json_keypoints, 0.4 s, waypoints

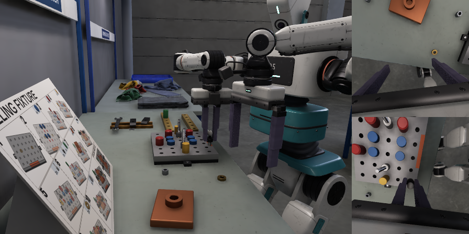R 403 12 79, -1 -1 -100, -95 31 0, 21. L 451 272 128, 0 0 -100, 0 -100 0, 128. Base. Camera 895 758 372, -42 -87 -25, -90 43 2
{"right": {"points": [404.3, 12.6, 199.2, 423.0, 5.6, 79.1, 383.9, 18.3, 79.3]}, "left": {"points": [450.9, 271.7, 248.4, 451.0, 197.7, 128.4, 451.0, 345.7, 128.4]}, "base": [0.0, 0.0, 0.000]}

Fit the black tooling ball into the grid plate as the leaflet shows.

{"right": {"points": [409.0, 22.4, 186.2, 418.5, 19.3, 66.2, 399.3, 25.5, 66.2]}, "left": {"points": [451.1, 271.6, 248.6, 451.1, 197.5, 128.6, 451.1, 345.5, 128.5]}, "base": [-0.2, 0.0, 0.000]}
